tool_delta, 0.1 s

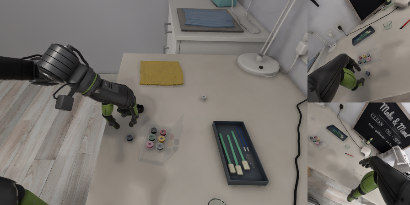R -144 251 67, 0 100 0, 100 0 -1, 96, tips 15 -12 123, 21 106 124, 4 106 125, -13 107 122, -28 104 102. L -72 412 375, 9 100 1, -99 9 -15, 13, tips 15 -26 124, 16 -64 125, 6 -44 74, -10 -40 65, -22 -39 59. Camera 465, 1 66 75, 100 -2 0

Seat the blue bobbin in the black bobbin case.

R500500500 L507497514502500498501t500500501i499496501m500500500r500500501l500500500
